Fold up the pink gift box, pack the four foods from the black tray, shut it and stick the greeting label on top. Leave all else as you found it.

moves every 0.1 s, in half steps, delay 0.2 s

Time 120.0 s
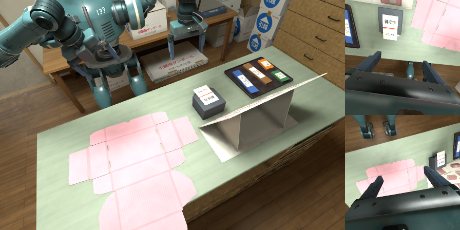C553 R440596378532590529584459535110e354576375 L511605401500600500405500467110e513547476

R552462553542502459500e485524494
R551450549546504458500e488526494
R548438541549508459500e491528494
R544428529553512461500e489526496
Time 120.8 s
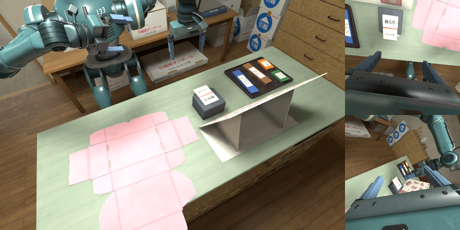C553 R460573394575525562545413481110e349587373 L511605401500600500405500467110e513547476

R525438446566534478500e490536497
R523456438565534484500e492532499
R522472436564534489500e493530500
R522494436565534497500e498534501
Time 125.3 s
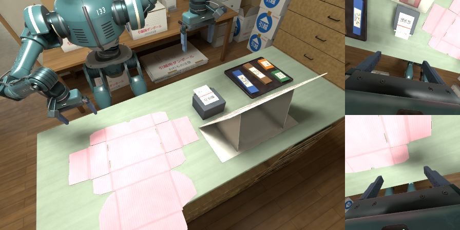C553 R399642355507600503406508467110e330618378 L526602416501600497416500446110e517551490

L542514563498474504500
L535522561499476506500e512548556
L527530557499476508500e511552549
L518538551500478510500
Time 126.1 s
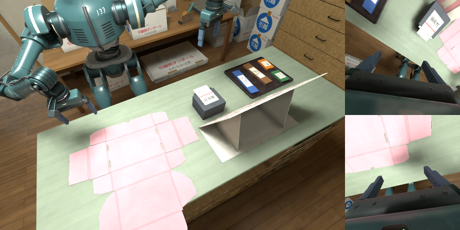C553 R399642355507600502406508467110e330618378 L536615437490599495436490423110e524576511

L470550483501498512500e514578479
Re500500500 L460546467501502512500e514576465
L452544453500506510500e512576449
L443536437499512508500e509568436
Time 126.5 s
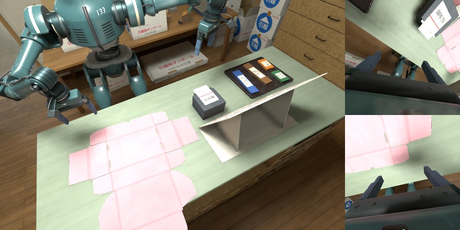C553 R399642355507600502406508467110e330618378 L530626433482598495440485422110e527594507

L433534427498518507500e505560424
L426522421496522505500e501546412
L418514417497524502500e497534405
L415508419497524500500e492522406
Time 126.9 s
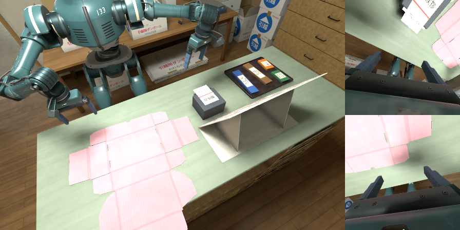C553 R399642355507600502406508467110e330618378 L515633418476597496431480430110e528607490

L414500425496526498500e488510407
L414494432495526494500e484500412
L420488440494524492500e481492417
L426486448496522491500e479486426
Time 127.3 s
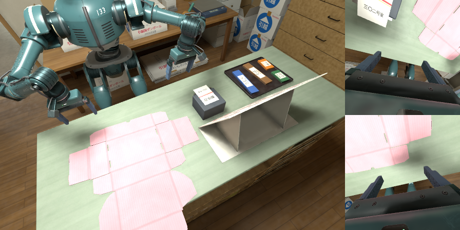C553 R399642355507600502406508467110e330618378 L496633401478598499418481446110e525610469

L433486457496520488500e479478431
L442486466496518488500e480478443
L452486473496514491500e481482454
L463488480497512492500e484486465
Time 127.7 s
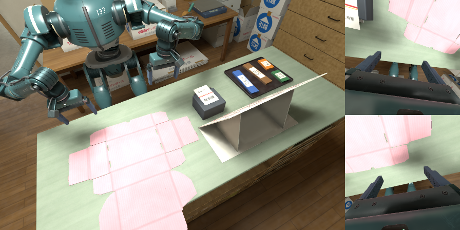C553 R399642355507600502406508467110e330618378 L481630391487599499409488460110e520605453

L472492486497508492500e487484472
L482494489498506494500
L491496494
hold
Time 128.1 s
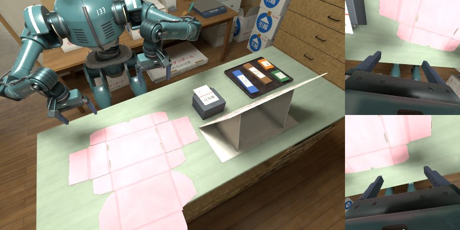C553 R399642355507600502406508467110e330618378 L474627388493600498406492467110e517602447

hold
L500500500
R500500500500500500460 L500502500500500500460
R502514496 L503524490e504494505
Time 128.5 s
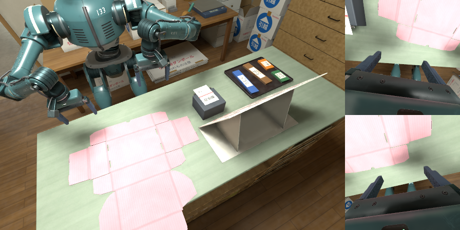C553 R399642355507600502406508467110e330618378 L474627388493600497406492467110e517602447

R504534489e493496500 L506556478e507486510
R506544485e489490498 L511574472e505498506
R507544482e490490497 L513580470e496518501
R505544484e497498500 L510580470
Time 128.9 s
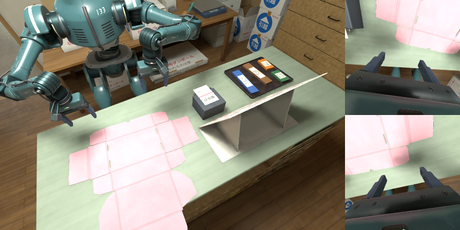C553 R400648353507600502406507467081e329617378 L475638384493600498406493467081e518601448

R505544484 L510580470
R505546484 L510578470
R508546484 L511578472
R504532489 L507554480
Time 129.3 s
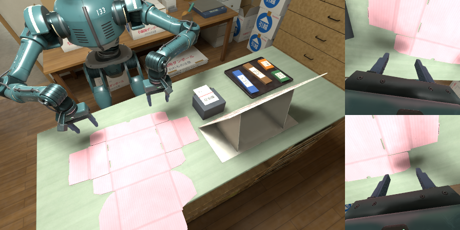C553 R401658349507600503406508467070e330619378 L477655377493600498406492467070e515608446

R502512496 L502522493
L502502499
hold
L500500500
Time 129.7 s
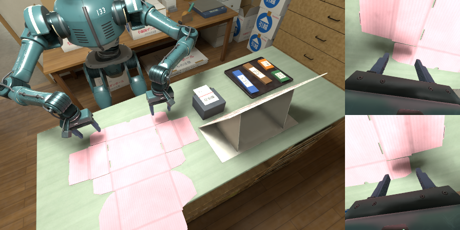C553 R401662348507600502406508467070e330620378 L478662375493600498406492467070e514611445

R502522496502502499500 L500524500
R507550492 L501558502
R508556494 L500566500
R505542496 L499548498
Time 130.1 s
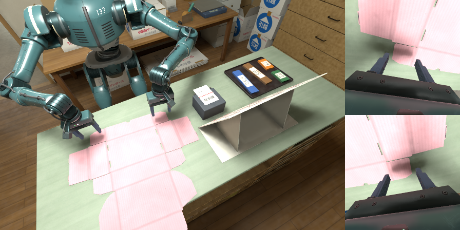C553 R402668347508600503406508467070e331622379 L478669375493600498406492467070e513614445

R502524499 L497526500
hold
hold
R500504500
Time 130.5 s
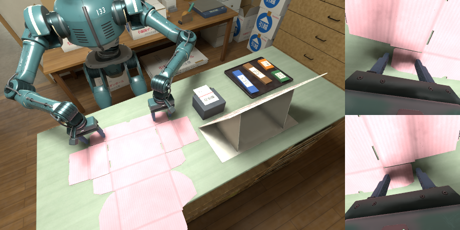C553 R403673347508600503406508467070e332624380 L478674375493600497406493467070e512616445

R500508500
hold
R500508500500500500500
hold
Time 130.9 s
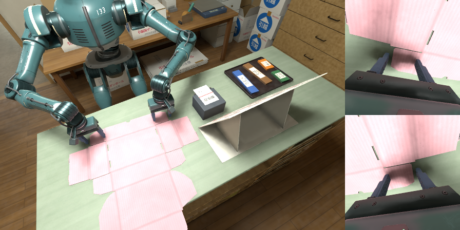C553 R403674347507600502406508467070e332625380 L478674375494600497406493467070e512616445

hold
R508506504 L490506497
R515504506 L484506495
R518502507 L481504494e497494492
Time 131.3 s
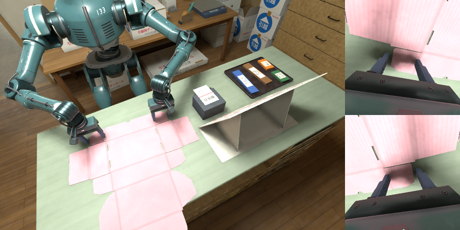C553 R403674347507600502406507468071e333625380 L478674374494600498406494467071e512616445

R510502507 L482504499e499498498
R495502524 L476502518e507504512
R480502547 L467502542
R470502570 L456504565
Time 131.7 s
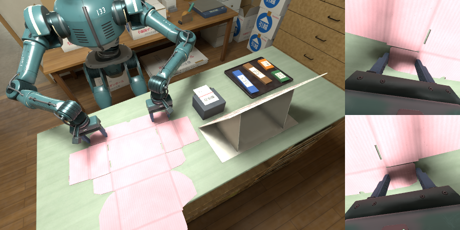C553 R404674349507600502406507467071e332625380 L475674375495600497406494467071e512616444

R465502581 L450504577
R462502583 L448504581
R462502583 L448504581
R466502575 L452504573
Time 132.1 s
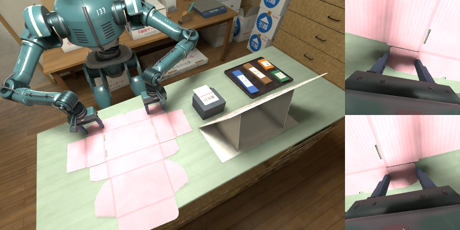C553 R395674366507600501406507467071e320627384 L466674392495600497406494468071e516617452

R475500561 L461502559
R489494538504500495500 L472496533500500507500
R503486518504500492500 L481488512498500511500
R510474507506500485500 L487476500496500518500
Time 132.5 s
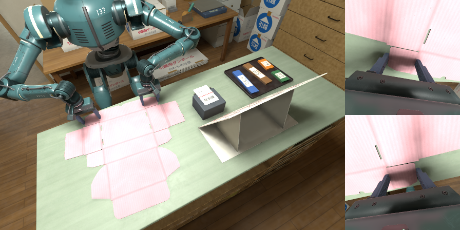C553 R390674376508600502406508468071e312628388 L461674402494600497406493468071e518618457

R514466505509498478500 L486466495492500523500e515484524
R518462507510498473500 L481460494490500527500
R518466507510500473500 L482462496490500527500
R498488501 L501486502
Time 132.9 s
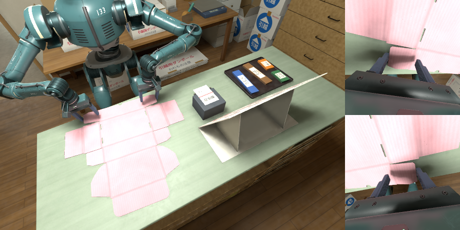C553 R390667376519598506407520468072e308626389 L460668402481598493408480468072e521615462

R478514494500498497500 L522514509500500503500
R480536493497500512500 L520536507504500489500
R496544498494500519500 L504544502507500480500
R512530503495500514500 L489532496
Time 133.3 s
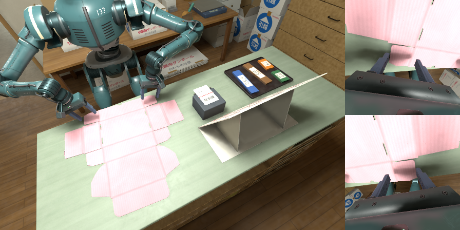C553 R388669375521597507408522468070e304626391 L463669403479597493408477468070e523615466

R516508505497500502500 L484508492500500497500
R512490506504500485500 L486492495494500515500
R508480504512500469500 L490480497490500533500
R511472504514500459500 L488470497484500542500
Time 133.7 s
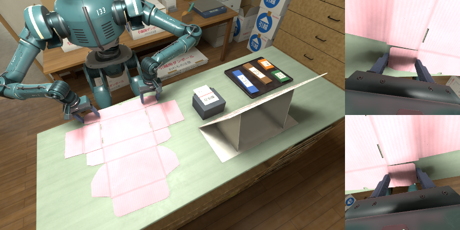C553 R390672376519598506407520468071e307628391 L461673402481598493407480467071e521617463

R515468506516500458500 L484464495484500542500
R523466510514498459500 L476464491486502541500
R530468513514498462500 L469468488486502538500
R520482507509500476500 L480482493491500524500
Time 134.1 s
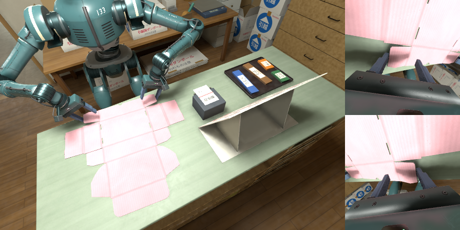C553 R391665377545588516417548471070e298626396 L459666402455588485417452471070e524616474

hold
hold
hold
R516492501 L480492490498498501500
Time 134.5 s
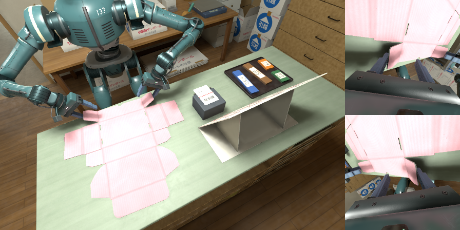C553 R394663378554582519422557473070e296627398 L456664401446582482422443473070e525616476

R532484503 L462484479
R542486509498500501500 L456486478500500497500e489504456
R545492514498500504500 L454492482502500496500
R546502515498500504500 L451506484502500496500
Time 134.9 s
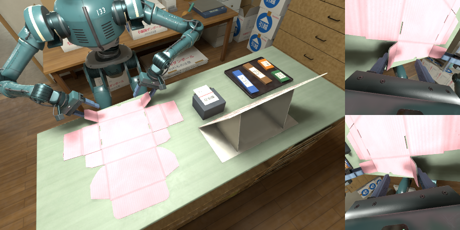C553 R401660379553583518422556473070e301628395 L449660398447583481422444473070e523617470

R545514516498500507500 L452518483502500493500
R538522514496500508500 L461524484502500493500
R531528512498500507500 L469530488502500493500
R523530508 L477532492
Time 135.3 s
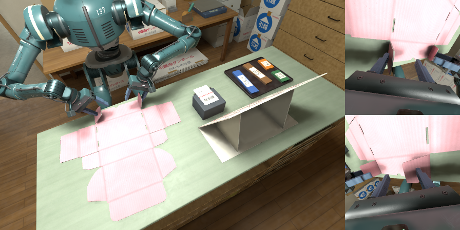C553 R409663382549585517419552471070e311631391 L440664395451585483419448472070e519620460

R516526505 L484528495
R508516504500500500500 L492518499
R504506502500500503500 L500506500502500499500
R492488499497500510500 L512484506506500491500
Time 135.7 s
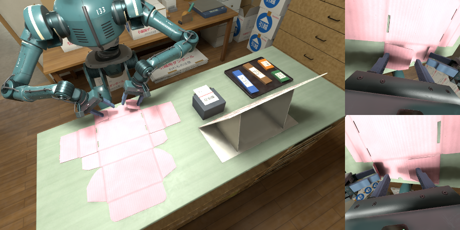C553 R412667383547587516418549471070e314633390 L437668393453587483418450471070e516623457

R477468492495500516500 L526464511507500482500
R455462484491500524500 L544460515509500476500
R445472473490500530500 L561472515512500469500
R460484443489500528500 L570484483511500472500
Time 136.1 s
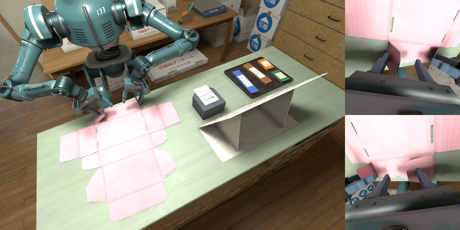C553 R406661380533594511412535469070e315629387 L444662396467594488412465469070e517618454

R481492412491500524500 L571492445509500476500
R502498399495498516500 L563498421507502482500e481478454
R515500399497500510500 L553502413504502489500e476480451
R516502401496500508500 L551502415502500493500
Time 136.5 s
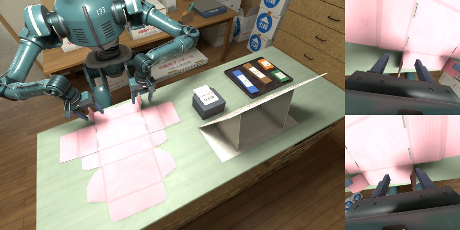C553 R402660364519598507408520467070e321622382 L457660385481598494407480467070e515613447

R513504400496500508500 L554502415501500492500
R508504397496500508500 L559504416501500492500
R503504398496500508500 L563504418501500492500
R503506398495500506500 L566506418501500492500
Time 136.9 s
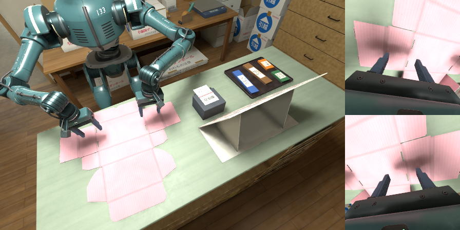C553 R404660342512599505406513467070e334618377 L469661367487599496406487467070e508610437

R503506403496500505500 L561506425500500493500
R502502439497500502500 L538504454499500496500
R502500479
hold
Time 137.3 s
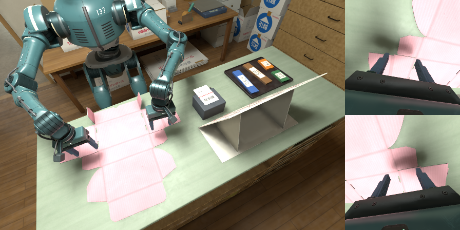C553 R404661324508600504406509467070e347612375 L480662352491600498406491467070e499607428

hold
hold
hold
R489528488500498500500 L488528491500498500500
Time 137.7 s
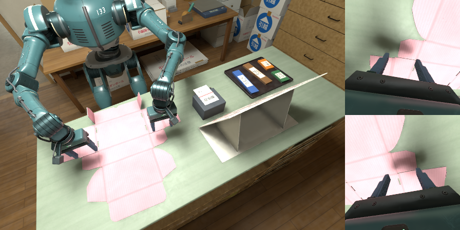C553 R405661323508600503406508467070e347612375 L480662352492600497406492467070e499607428

R480554477 L477554482500496500500
R486554481500498500500 L478554484
R494538492 L490538493
R500528500 L496528498
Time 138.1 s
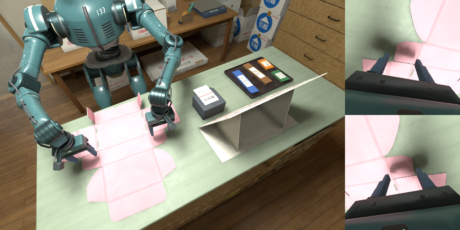C553 R402670320508600503406508466070e348614376 L477670350492600498406492466070e495611425

R503524500 L496524498e495502496
R510514503 L489514496
R516508505 L485508494500500500500
R518506507 L482506493
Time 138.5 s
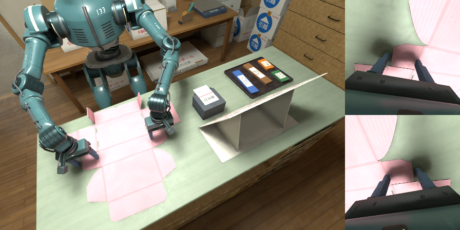C553 R402674320507600502406507466071e350616376 L476674349493600497407493465071e493612425

R517504510 L482506496
R509504526 L484504515
R498504544e453514500 L482504536
R492504566503500498500 L479504558
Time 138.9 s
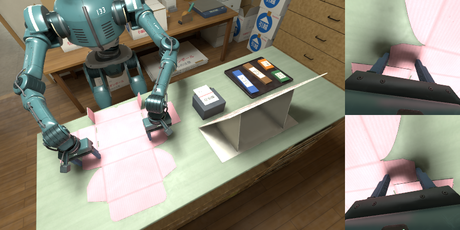C553 R403674323507600501406506465071e349617376 L474674351494600497406493465071e493612425

R491502579 L477504570
R489502586 L476504578501502504500
R489502588503502498500 L475506581
R490502587 L475506581
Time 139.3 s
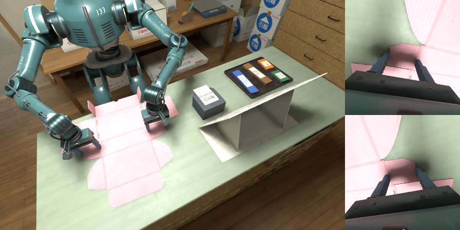C553 R400674336506600501406506466071e335621378 L472674363494600496406493467071e504614435

R491502582 L476506575
R494502572505502496500 L479506566
R496500558 L481504554504502505500e522498529
R502494539505500496500 L482498533502502506500
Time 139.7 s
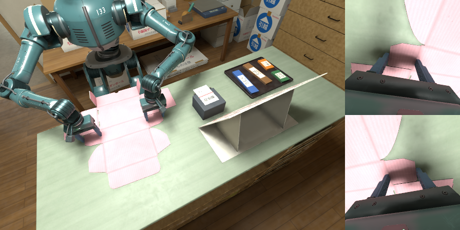C553 R397674352507600501406507467071e325624381 L469674378494600496406493467071e512616444

R506486518506500491500 L486488511498500511500
R513474508508500484500 L487474500496498518500
R515466506509498478500 L485466496492500523500
R519462508510498473500 L481462494490500527500
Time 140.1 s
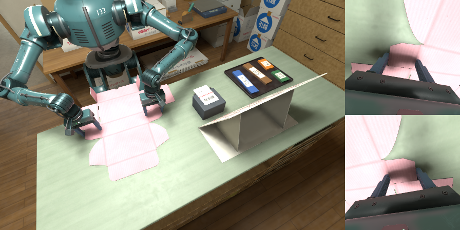C553 R397670356513599504406514468072e321624382 L468671382487599495407486467071e515614448

R516464508510500473500 L481464494490500527500
R498486501 L501486502
R479514496502498499500 L520514510500502503500
R480536493497500512500 L519536508506500488500
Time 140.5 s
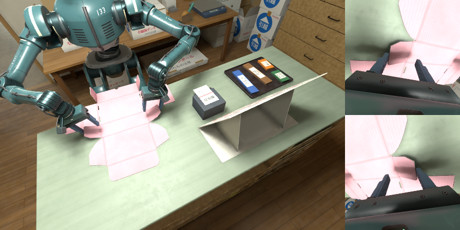C553 R396665356525596508409527468070e316624384 L468666383475596491409473468070e518614453

R494546499493500520500 L504544502507500480500
R511532504 L489532496505500486500
R516508505498500501500 L485510494500500497500
R514490505505500484500 L486490495494500515500
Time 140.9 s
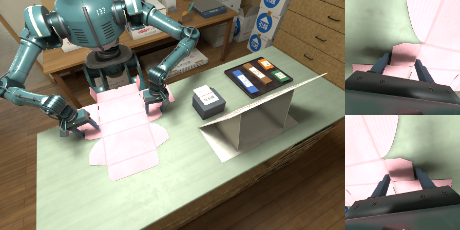C553 R396673356515599505407516468070e319625384 L468673383485599495407484468070e516616451

R510478503512500469500e465498514 L490480497488500531500
R511470504513500460500 L488470497484500542500
R516468508514500459500 L484464495484500542500
R523468510514498459500 L476464491486500541500
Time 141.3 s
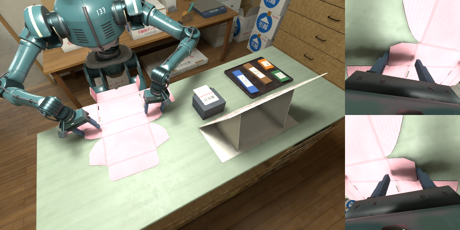C553 R397668356536593512412538470071e313625386 L467669383464593488413462469071e519617457

R530470513514498462500 L469468488486502538500
R518480507508500477500 L482482493490500523500
R508492504503500490500
L497496500500500503500
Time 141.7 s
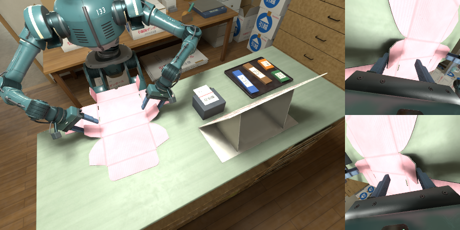C553 R400663358553583518422556473070e309627389 L464664381447582481422443473070e520619462

L499498498
hold
hold
hold
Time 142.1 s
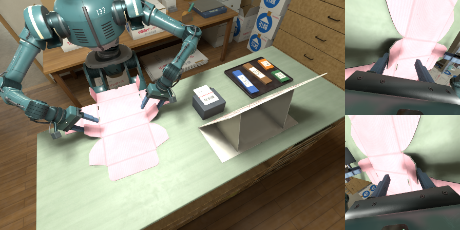C553 R401663358554582519423557473070e309628389 L463664381446582481423443473070e520619462

R517492502 L481492492
R533486508 L464486485
R541486512500500503500 L455486484500500497500e489494468
R545494516500500503500 L455492484502500496500e486494465
R549504519498500504500 L454504482502500496500
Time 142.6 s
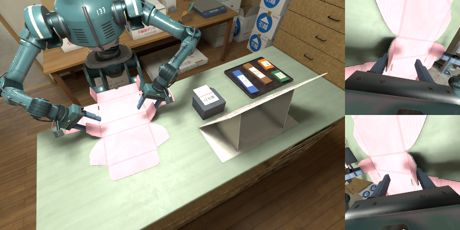C553 R407660359553583518422556473070e313627387 L456661378447583481422444473070e518618457

R548516517498500507500 L455516484502500493500
R542522513498500507500 L462522486501500492500
R534530512498500507500 L469528488502500493500
R524532509 L476532491502500496500
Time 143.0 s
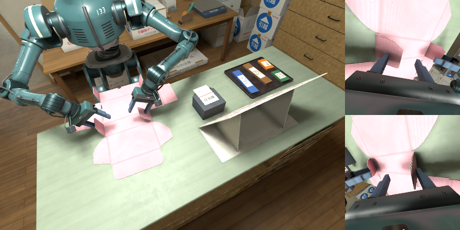C553 R416663363549585517419552472070e322629385 L448664375451585483419448472070e514619449

R518528507 L482526493
R508520504500500500500 L490516497
R500506500500500503500 L496508501500500500500
R486484495497500510500 L508488504504500492500
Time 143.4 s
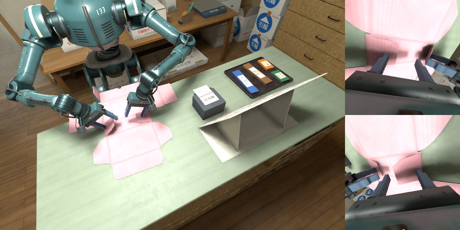C553 R420667364547587516418550471070e325631385 L444668374453587483418450472070e511621446

R473464490496500518500 L523468510508500484500
R455462484492500526500 L545462516509500476500
R446476478491498532490 L554470525510500473500
R461498472509496536500 L527456540507500482500
